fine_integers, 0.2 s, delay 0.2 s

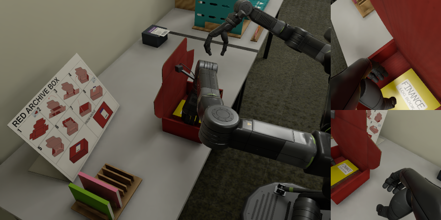R 579 -271 947, -16 39 -91, 93 38 0, 40, tips 15 20 124, 21 74 125, 4 74 125, -13 75 122, -28 77 110. L 566 46 844, 14 -40 -91, -6 -92 40, 50, tips 15 -14 124, 21 -80 125, 4 -79 125, -13 -80 121, -28 -82 109. Base. Camera 255 804 1647, 35 -63 -69, -89 -46 -3
57892,-27115,94731,-15407,-22891,-3348,3962,1480,1966,12411,2094,7438,12517,413,7419,12546,-1254,7511,12183,-2774,7676,10957,56626,4574,84398,27202,-388,2019,5030,1476,-1425,12446,2067,-7996,12541,352,-7914,12520,-1306,-7988,12131,-2776,-8212,10944,0,0,0

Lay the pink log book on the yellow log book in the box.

57866,-27137,94743,-15414,-22901,-3339,3986,1492,1949,12412,2091,7444,12514,417,7377,12492,-1255,7439,12177,-2781,7692,10957,55794,6582,91450,27209,-391,2016,5037,1458,-1395,12444,2063,-8010,12537,356,-7902,12515,-1304,-8008,12134,-2780,-8206,10947,1,0,2
